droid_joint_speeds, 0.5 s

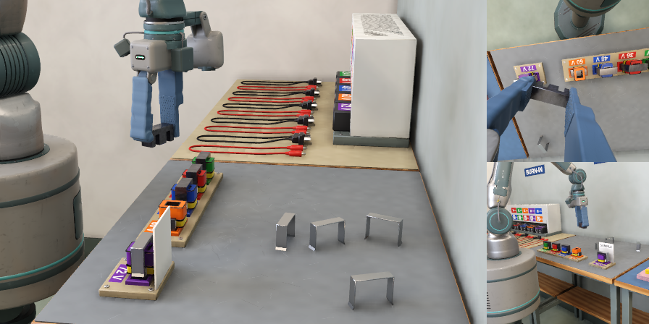R joints 47 9 121 -1 49 0, 312 -310 201, 0 -1 -100, 73 68 -1, 54. Torso joints 163. Camera 152 -1392 481, 25 92 -29, 97 -26 0

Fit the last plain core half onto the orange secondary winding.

[-0.23, 0.22, 0.29, -0.01, -0.50, -0.40, 0.66, 0.000]
